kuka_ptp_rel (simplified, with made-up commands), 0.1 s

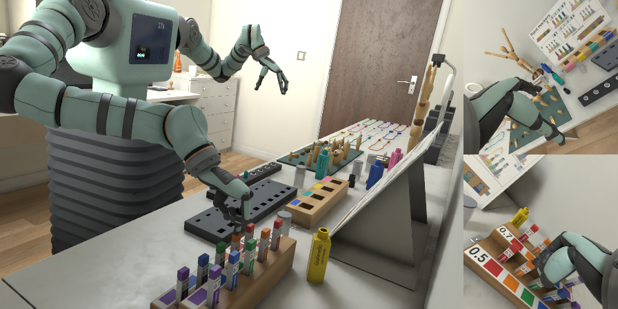R joints 29 62 -38 100 40 -61 77, 539 -355 96, 17 -2 -98, 97 -18 18, 0, tips 18 37 68, 15 39 104, 5 37 62. L joints 6 62 16 143 96 -116 79, 356 333 266, 0 0 -100, -100 0 0, 81, tips 13 10 103, 18 -89 104, 3 -90 105. Torso joints 272. Base. Camera 722 -863 396, -36 89 -29, 91 40 10

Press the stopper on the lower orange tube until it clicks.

R: PTP_REL {A1 0.01, A2 0.09, A3 0.04, A4 0.12, A5 0.11, A6 -0.09, A7 0.02}
L: PTP_REL {A1 0.05, A2 0.04, A3 -0.04, A4 -0.02, A5 0.02, A6 0.00, A7 0.03}
